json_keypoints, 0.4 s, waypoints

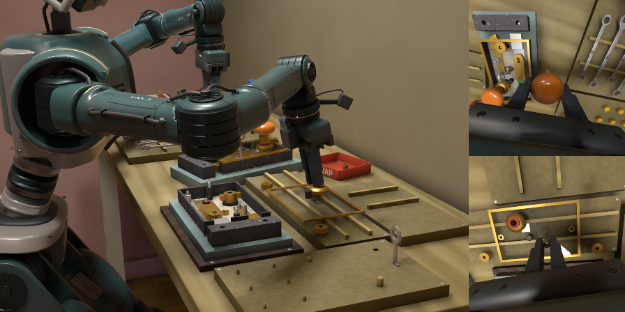R 491 -189 66, 19 5 -98, 31 -95 1, 12. L 340 232 148, -1 0 -100, -20 98 0, 51. Base. Camera 201 -1373 460, 11 96 -27, 99 -13 -3
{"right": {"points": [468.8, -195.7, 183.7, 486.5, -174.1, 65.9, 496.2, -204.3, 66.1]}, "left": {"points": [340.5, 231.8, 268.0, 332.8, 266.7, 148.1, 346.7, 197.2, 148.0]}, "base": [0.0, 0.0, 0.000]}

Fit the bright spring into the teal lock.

{"right": {"points": [372.9, -221.5, 187.3, 388.8, -203.6, 69.3, 396.6, -222.1, 69.3]}, "left": {"points": [340.1, 231.5, 268.8, 333.6, 261.6, 148.9, 345.5, 201.9, 148.7]}}
